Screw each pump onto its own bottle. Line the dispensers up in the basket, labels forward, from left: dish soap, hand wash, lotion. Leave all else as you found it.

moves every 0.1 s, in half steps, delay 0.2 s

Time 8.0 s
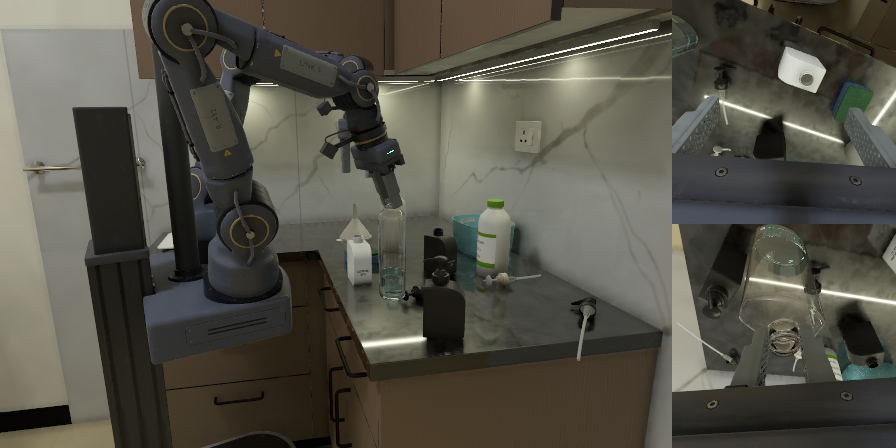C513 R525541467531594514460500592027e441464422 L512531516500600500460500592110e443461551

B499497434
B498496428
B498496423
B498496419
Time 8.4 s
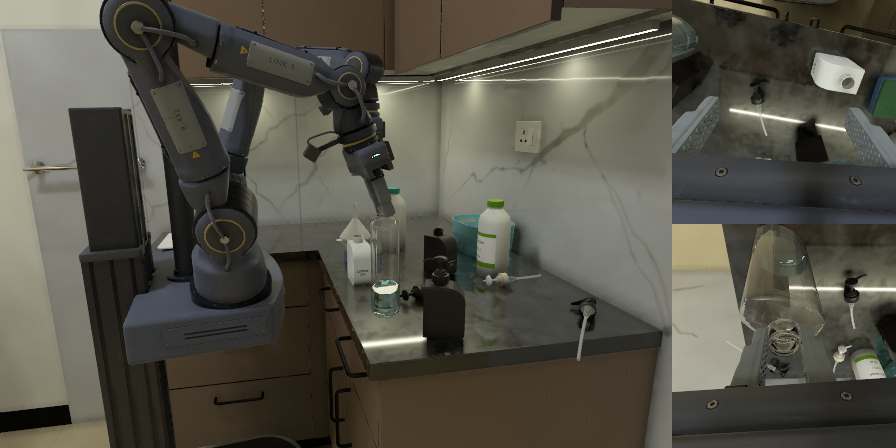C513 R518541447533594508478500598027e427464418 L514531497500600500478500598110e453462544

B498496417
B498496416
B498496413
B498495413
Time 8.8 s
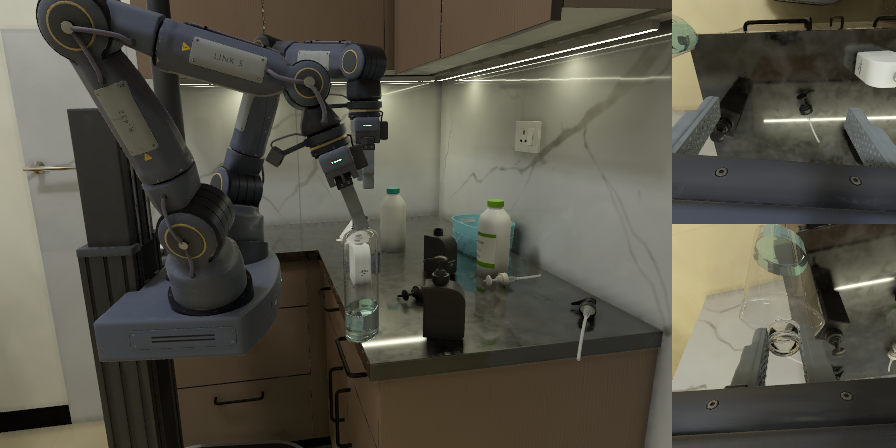C513 R504541423534594500502500600027e409464417 L512531473500600500502500600110e463462533

B498495414
B498496415
B498496417
B498496419
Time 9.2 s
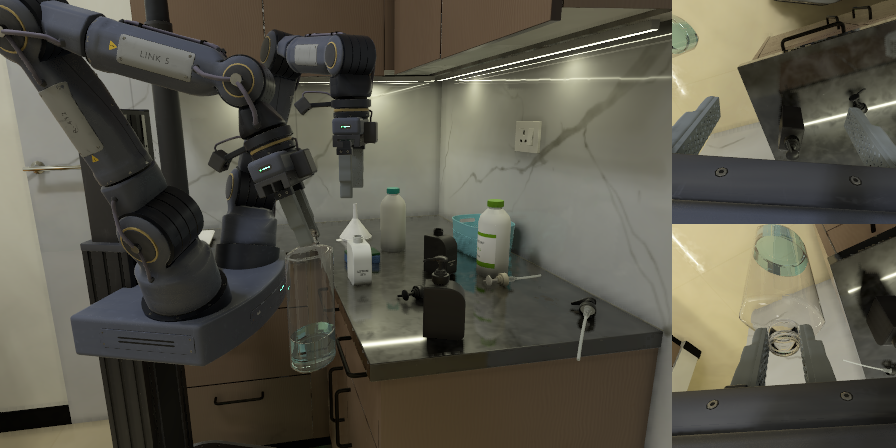C513 R483541402533594491527500596027e389464420 L503531448500600500527500596110e471462519

B498496421
B498496427
B499496433
B499497436
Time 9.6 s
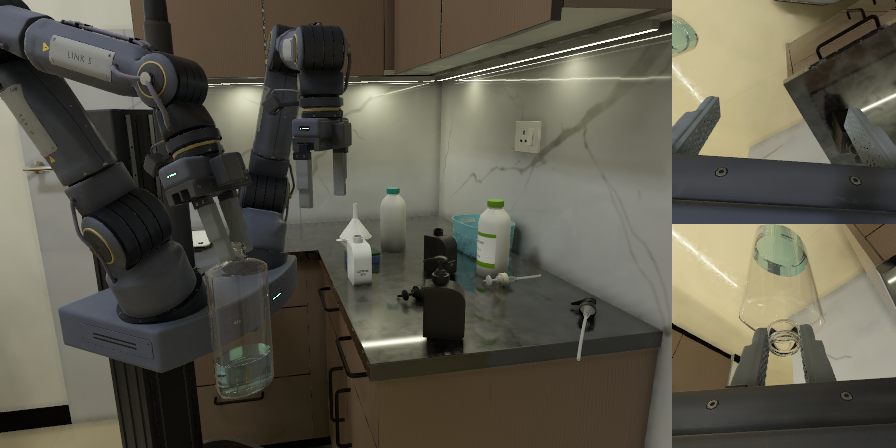C513 R463541390531594485545500589027e377464425 L492531431500600500545500589110e475462508

B499497443
B498497450
B499498457
B499499465
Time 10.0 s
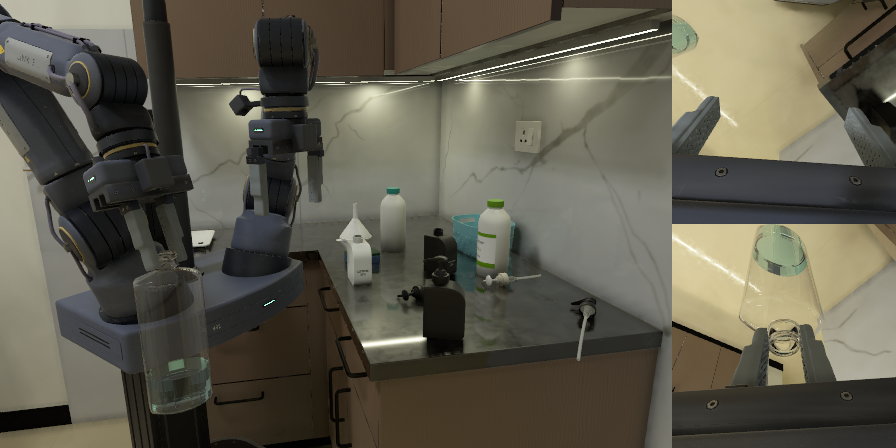C513 R442541382527594479562500578027e362464434 L478531416500600500562500579110e476462494

B500499473
B500499480
B500499489
hold
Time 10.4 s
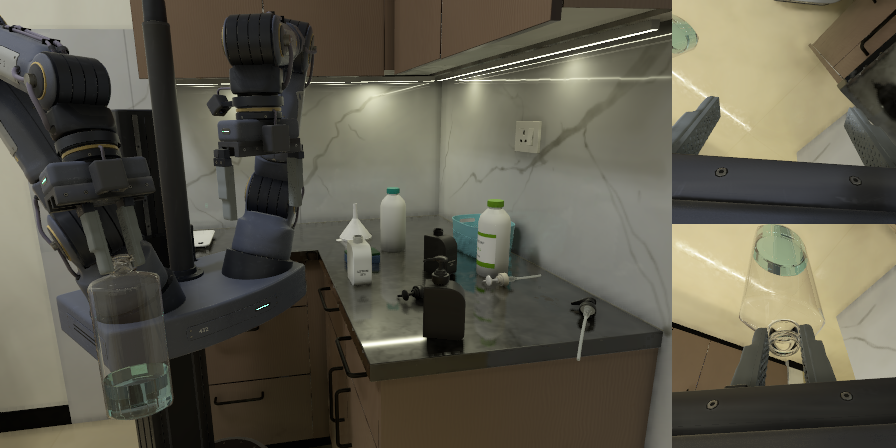C513 R432541380525594477568500573027e357464439 L471531411500600500568500573110e476462489

hold
hold
L532506516498510498460
L567514532496520496460
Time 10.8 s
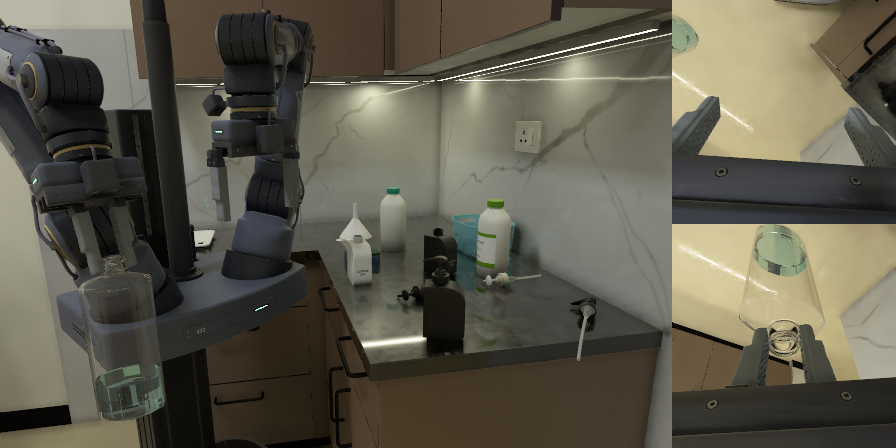C513 R431541380525594477569500573027e357464439 L470531411500600500569500573110e476462488

L597520545496526496460
L609522549497530494500
L613524551497532492463
L613524551497532492500
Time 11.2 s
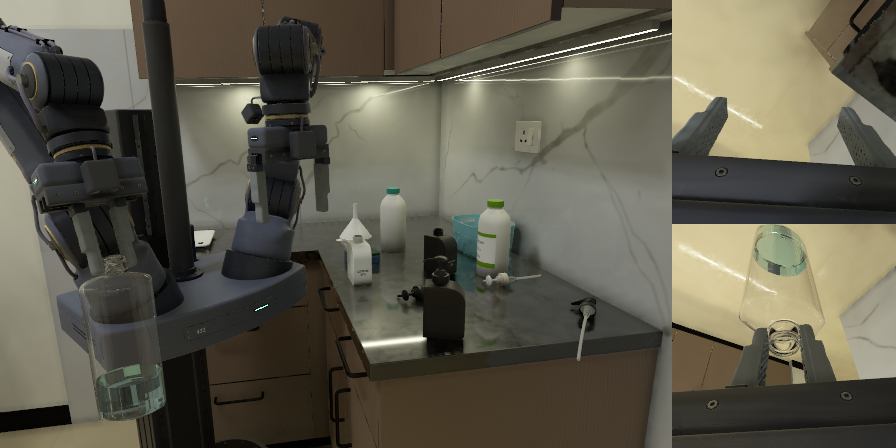C513 R431541380525594477569500573027e357464439 L488535418503600498580499560083e482461496

L613524551497530492500
L615524551497530492500
L613522551499532492500
L615524551499534490500
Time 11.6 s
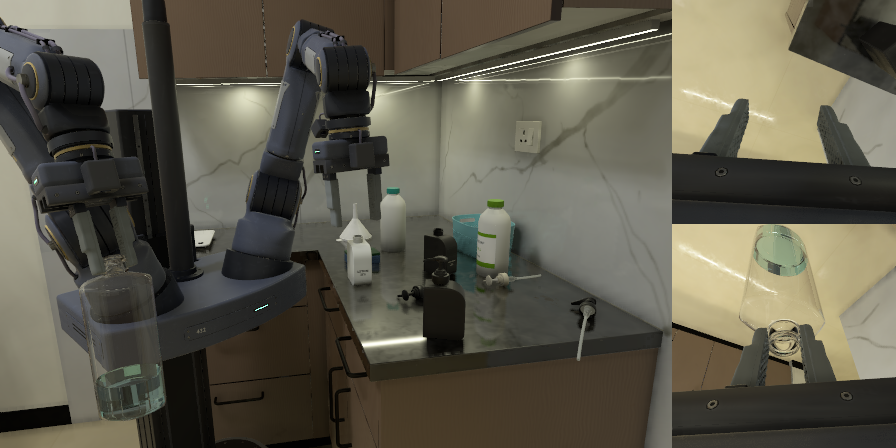C513 R431541380525594477569500573027e357464439 L512540428508600494591495541060e488461505

L613524549499534490500
L613524551499534490500
L615522551499534488500
L613522551499534488500
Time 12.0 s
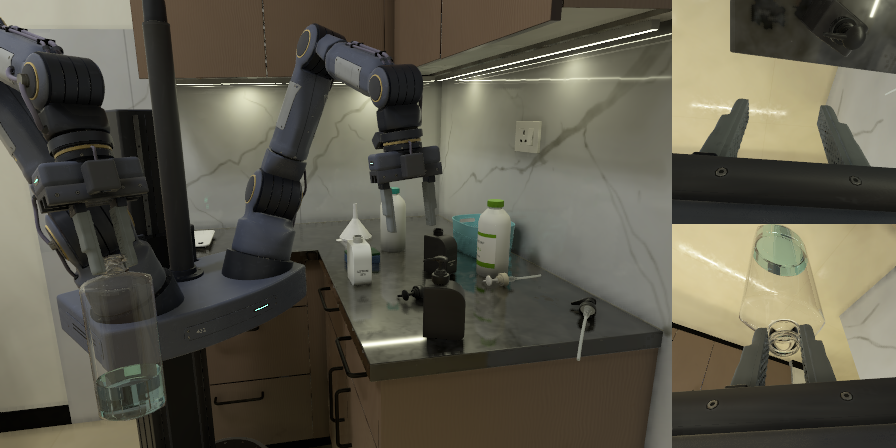C513 R431541380525594477569500573027e357464439 L536546439512599491598490517060e493463509

L613524549499534488500
L615524551501536488500
L611522549501534488500
L613522549501532488500
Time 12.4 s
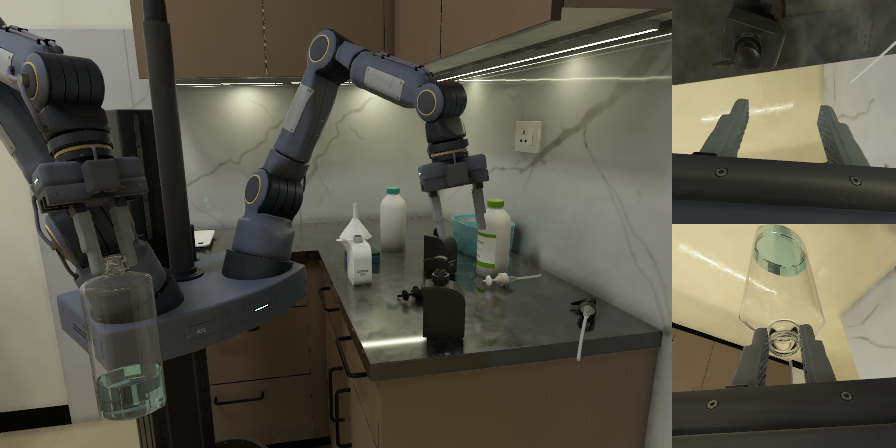C513 R431541380525594476569500573027e357464439 L560551449517598488598482493060e500466510

L613524549501532488500
L613524551501530488500
L615524551502530486500
L613522549504530486500
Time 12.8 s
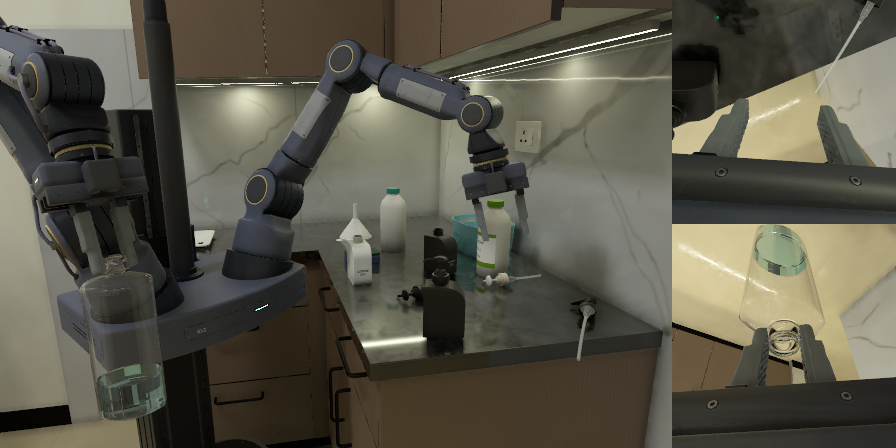C513 R431541380525594476569500573027e357464439 L581555458521597485593476473060e508470510

L611522549504532486500
L605524546503530488500
L581532535503522490500
L548534522501514492500
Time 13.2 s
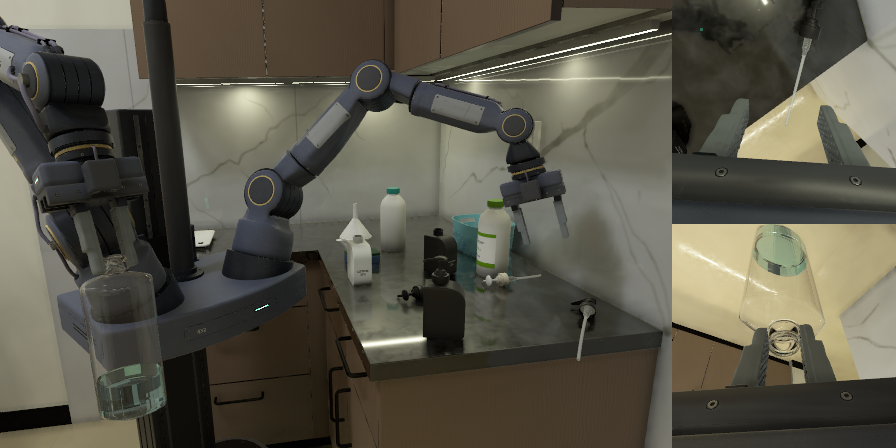C513 R432541380525594476569500573027e357464439 L608561469526595481581468451060e524484512

L519522508
L506506503500502498500
hold
hold
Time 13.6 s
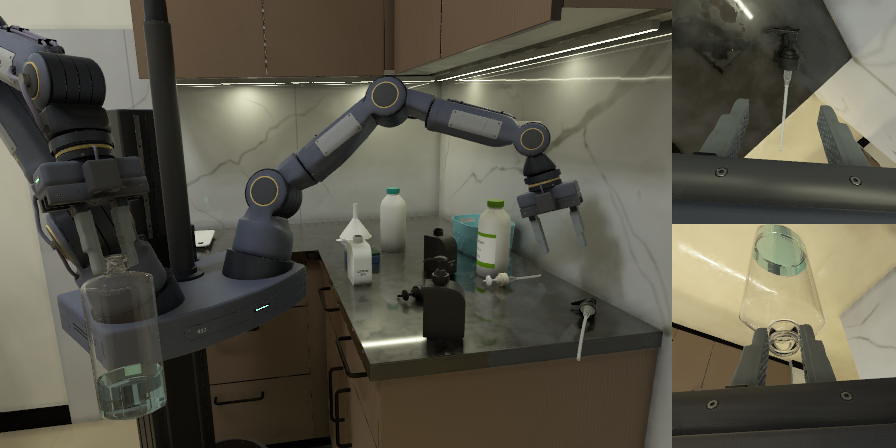C513 R432541380525594476569500573027e357464439 L614567472528594480577466446060e528490512

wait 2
L496496500
L494496499
L496496500
hold
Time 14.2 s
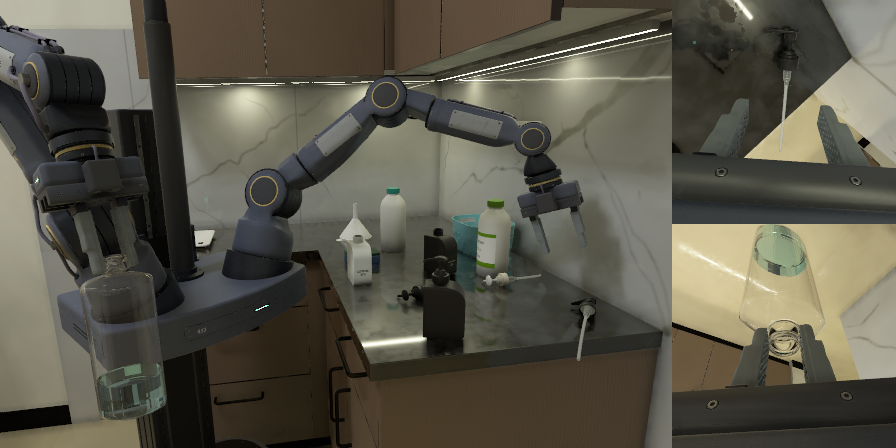C513 R432541380525594476569500573027e357464439 L614566472528594480577466446060e528489512

hold
hold
L506520497500500500488
L517544494
L527566493500498500500
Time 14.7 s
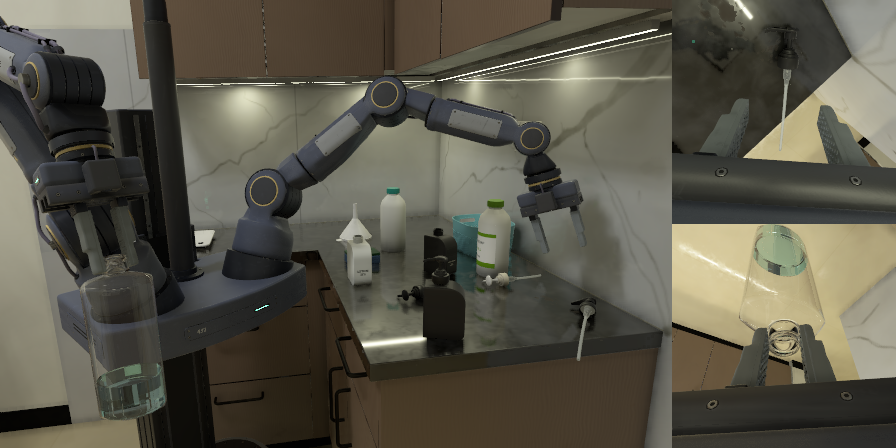C513 R432541380525594476569500573027e357464439 L614566472528594480577466446060e529490512

L531572493
L531578491498498498500
L529576489
L525572491
